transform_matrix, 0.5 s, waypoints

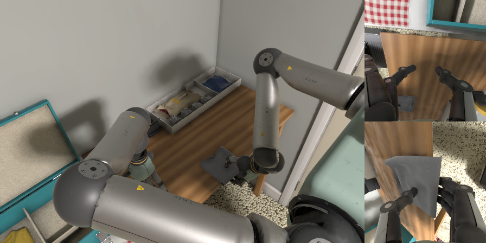R 419 -105 9, 60 1 -80, -80 -1 -60, 32, tips 0 -25 145, 23 25 146, 0 24 146, -23 24 146. L 560 218 120, 6 -1 -100, 100 1 6, 39, tips 0 30 145, 23 -102 130, 0 -27 146, -23 -103 129. Base. Camera 96 459 886, 53 -49 -69, -70 -71 -3
right matrix: 0.011 -0.799 0.601 0.419 -1.000 -0.009 0.006 -0.105 0.001 -0.601 -0.799 0.009; gripper: 0.032; thumb: 0.000 -0.025 0.145; index: 0.023 0.025 0.146; middle: 0.000 0.024 0.146; ring: -0.023 0.024 0.146
left matrix: -0.013 0.998 0.060 0.560 1.000 0.013 -0.006 0.218 -0.007 0.060 -0.998 0.120; gripper: 0.039; thumb: 0.000 0.030 0.145; index: 0.023 -0.102 0.130; middle: 0.000 -0.027 0.146; ring: -0.023 -0.103 0.129
base: 0.000 0.000 0.000

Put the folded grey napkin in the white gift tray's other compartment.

right matrix: 0.012 -0.781 0.624 0.414 -1.000 -0.014 0.002 -0.105 0.007 -0.624 -0.781 0.011; gripper: 0.020; thumb: 0.000 -0.018 0.145; index: 0.023 0.018 0.146; middle: 0.000 0.018 0.146; ring: -0.023 0.017 0.146
left index: 0.023 -0.102 0.129
